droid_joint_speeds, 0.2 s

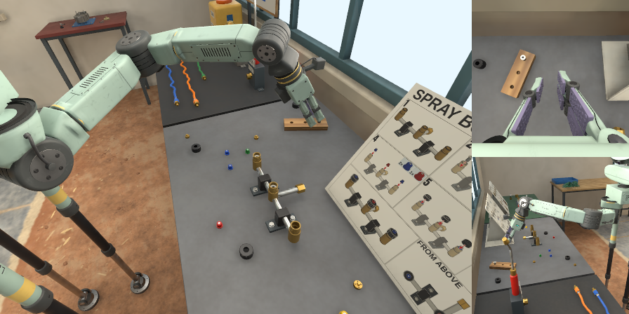R joints -53 104 84 90 96 73 -43, 886 64 916, 50 2 -86, 4 -100 0, 26. Torso joints 576. Base. Camera 575 -465 1313, 12 73 -68, 97 -23 -8

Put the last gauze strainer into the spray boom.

[0.20, -0.11, 0.14, -0.72, 0.06, -0.10, 0.31, 0.78, 0.000, 0.000, 0.000, 0.00]
